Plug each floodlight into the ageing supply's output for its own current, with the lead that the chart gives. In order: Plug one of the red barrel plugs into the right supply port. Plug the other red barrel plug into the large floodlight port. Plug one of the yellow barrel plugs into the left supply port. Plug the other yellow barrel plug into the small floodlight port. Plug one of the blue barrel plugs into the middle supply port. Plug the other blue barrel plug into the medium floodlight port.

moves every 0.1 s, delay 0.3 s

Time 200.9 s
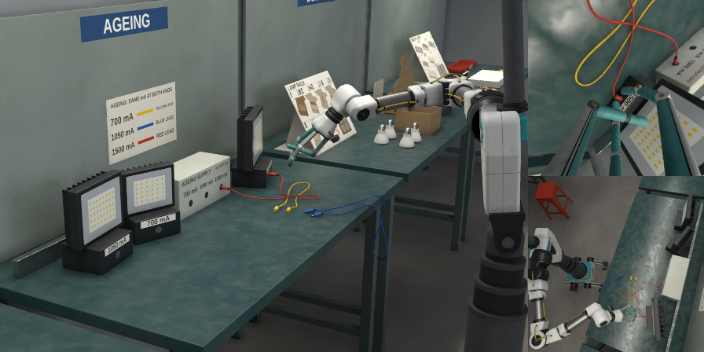C517 R529682865439579499421439499046t500553654i515509700m485509699e664618878

R490502445498460503500
R488502445498459503500
R485502446498459503500
R482501448498459503500e443505489
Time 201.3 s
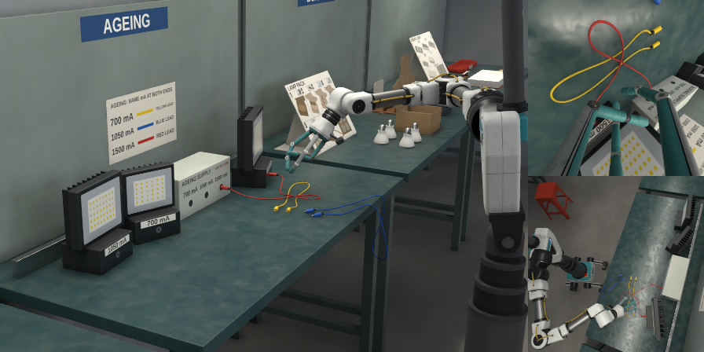C517 R527682848443577473429437469046t500553654i515509700m485509699e661618878

R479501449498460503500e436506484
R478501454499462503500
R479501459499467502500
R482501467499473502500
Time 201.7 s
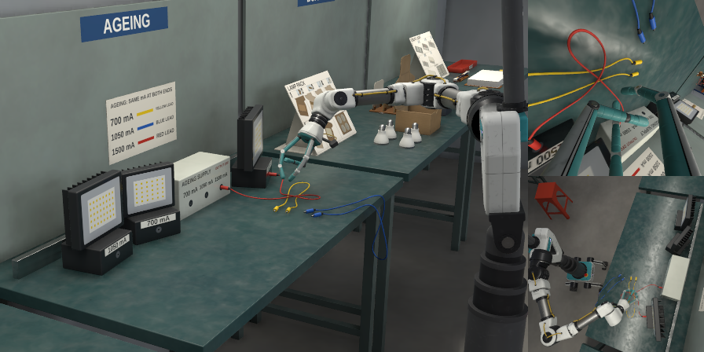C517 R523684830458575449450434444046t500553654i515509700m485509699e647620876

R485500475499479502500
R490499483499485501500
R494499488500490501500
R497499493
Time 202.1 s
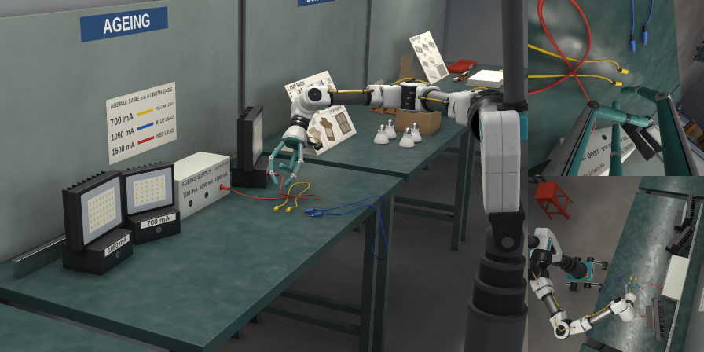C517 R518684819474574437471432432046t500553654i515509700m485509699e629622870

hold
hold
hold
R500499499500500500500
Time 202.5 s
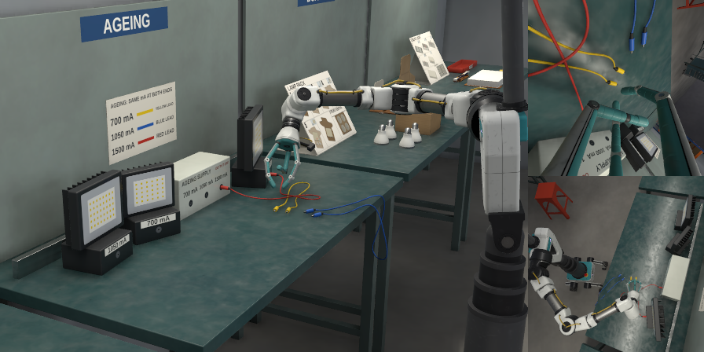C517 R516684814483573434482432429046t500553654i515509700m485509699e621623866

hold
hold
hold
R501504496
R500511494
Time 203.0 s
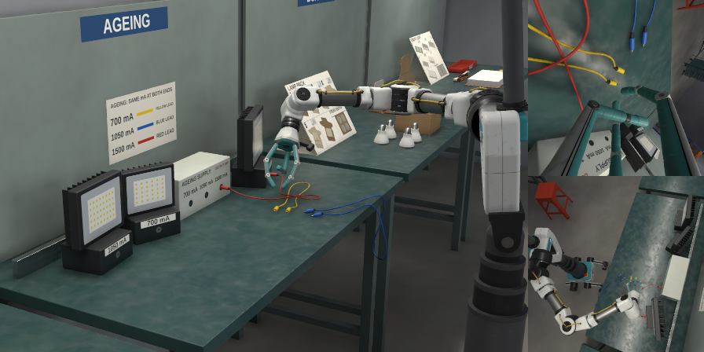C517 R515684814483573434482432429046t500553654i515509700m485509699e620623866

R500519490
R499525489e494509496
R499527489
R499527490
R499523492
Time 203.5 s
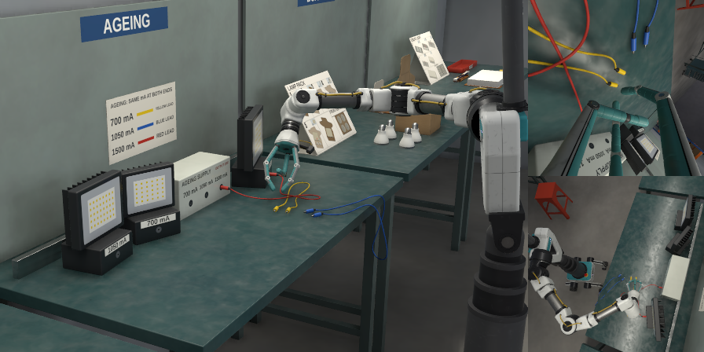C517 R515686813483573434482432429046t500553654i515509700m485509699e620625866

R500518494
R500512497500501500500
R501507498
hold
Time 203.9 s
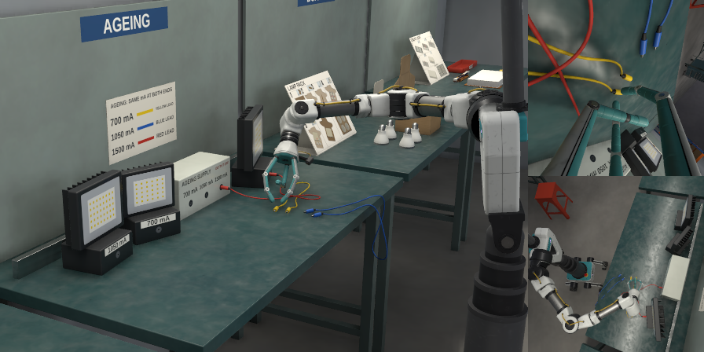C517 R515696810483573434482432429046t500553654i515509700m485509699e618627865

hold
hold
R501499499
hold
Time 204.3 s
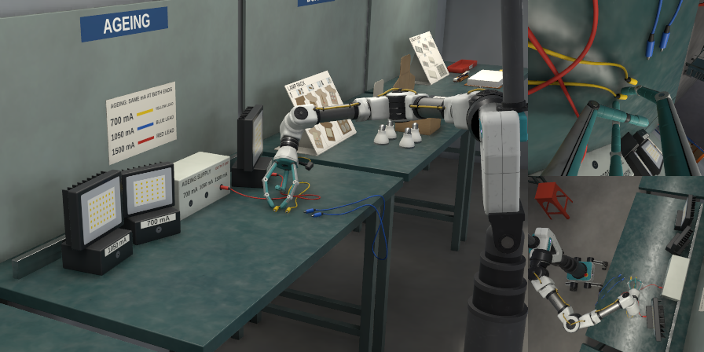C517 R515699809483573434481432430046t500553654i515509700m485509699e618629864

hold
Ri485491496m515491497
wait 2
Ri486493496m514493495
Ri481493494m520491492
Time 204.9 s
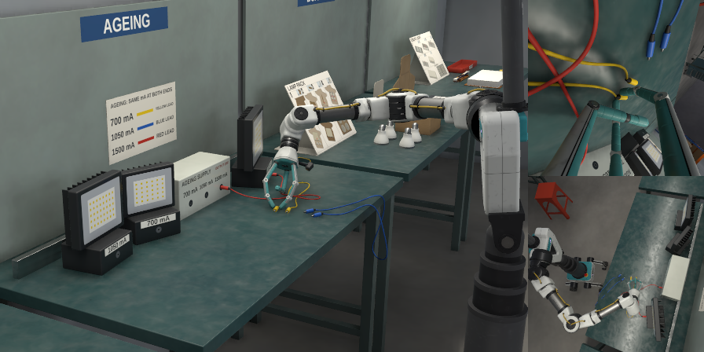C517 R515700809482573434481432430036t500553654i509505698m491505698e618629864

Ri479493492m522492490
Ri477494490m523494490
Ri475496490m524496490
Ri474498490m525497490
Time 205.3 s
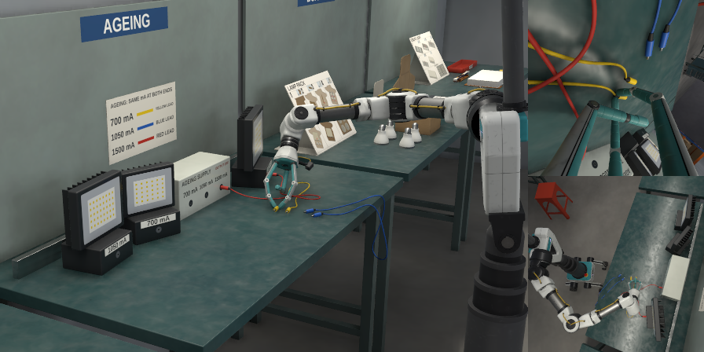C517 R514699809482573434481431430034t500553654i508502699m492502699e618629864

hold
hold
R500494499
R499487498
R496477495
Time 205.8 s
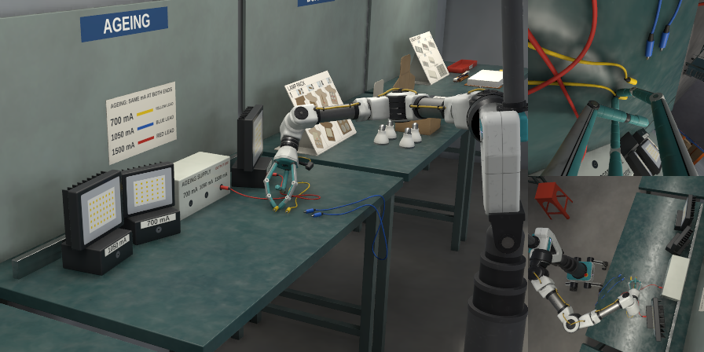C517 R515699809482573434481431430034t500553654i508503699m492503699e618629864

R494470493
R491469490e490488495
R489472490
R490477490
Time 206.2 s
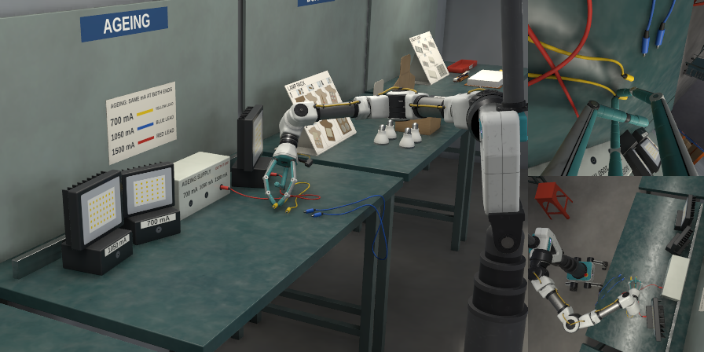C517 R514695809482573434481432430034t500553654i508503699m492502699e618628864

R492482492
R495488494
hold
hold
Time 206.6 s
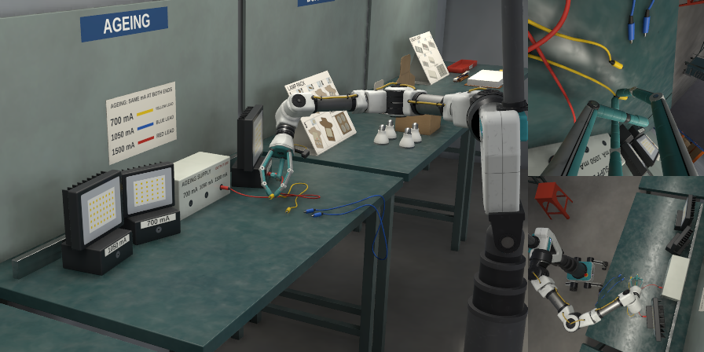C517 R510687806483573434481432430034t500553654i508503699m492502699e615625863

hold
hold
R499498497500503500500
R496498495500507500500
R493498492500512500500
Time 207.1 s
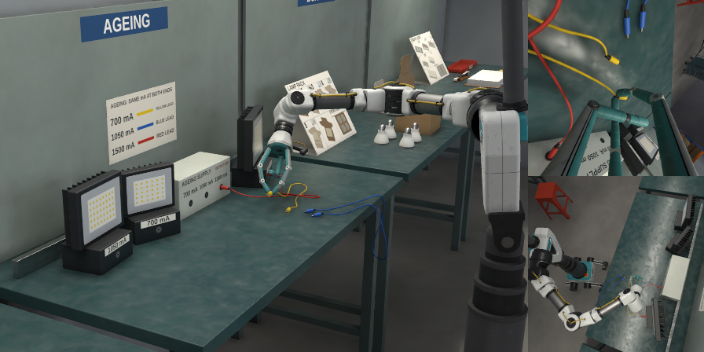C517 R509685805483573434481432430034t500553654i508503699m492502699e614624862

R491498489500516500500
R488498487500520500500
R487497485500522501500e508494506
R485497483500524501500
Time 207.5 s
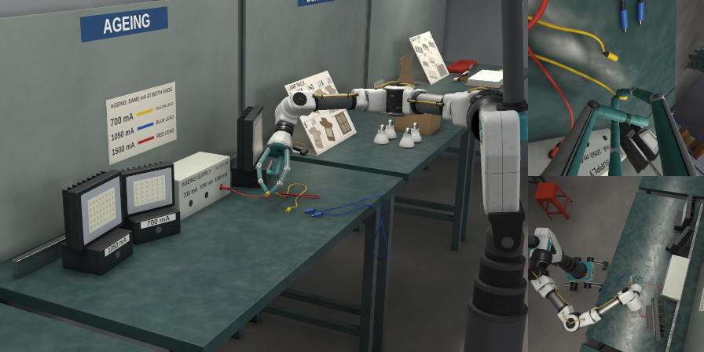C517 R507685804478573435476432431034t500553654i508503699m492502699e615624863

R485497482500525501500
R485498482500525500500
R485497482500525500500
R484497481500525501500
